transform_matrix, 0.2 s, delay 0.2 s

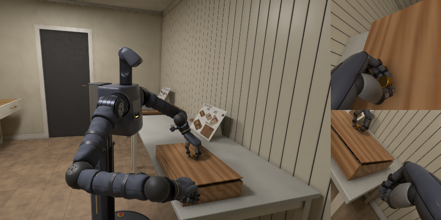R 458 -406 132, 20 35 -91, 45 80 41, 0, tips 15 42 124, 21 51 126, 4 49 125, -12 51 121, -28 53 109. L 452 10 116, 0 4 -100, -91 41 2, 19, tips 15 -30 124, 21 -64 125, 4 -65 125, -12 -59 122, -27 -61 109. Base. Camera 500 -1053 605, -19 96 -21, 98 21 4
right matrix: -0.872 0.449 0.198 0.458 0.490 0.797 0.354 -0.406 0.001 0.405 -0.914 0.132; gripper: 0.000; thumb: 0.015 0.042 0.124; index: 0.021 0.051 0.126; middle: 0.004 0.049 0.125; ring: -0.012 0.051 0.121; little: -0.028 0.053 0.109
left matrix: -0.409 -0.913 -0.001 0.452 -0.912 0.408 0.035 0.010 -0.032 0.015 -0.999 0.116; gripper: 0.019; thumb: 0.015 -0.030 0.124; index: 0.021 -0.064 0.125; middle: 0.004 -0.065 0.125; ring: -0.012 -0.059 0.122; little: -0.027 -0.061 0.109
base: 0.000 0.000 0.000

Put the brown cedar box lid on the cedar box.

right matrix: -0.872 0.448 0.199 0.457 0.490 0.797 0.354 -0.406 0.000 0.406 -0.914 0.132; thumb: 0.015 0.043 0.123; index: 0.022 0.049 0.125; ring: -0.012 0.052 0.121
left matrix: -0.408 -0.913 0.000 0.451 -0.912 0.408 0.035 0.009 -0.033 0.014 -0.999 0.116; gripper: 0.004; thumb: 0.015 -0.040 0.121; index: 0.020 -0.058 0.123; middle: 0.005 -0.061 0.124
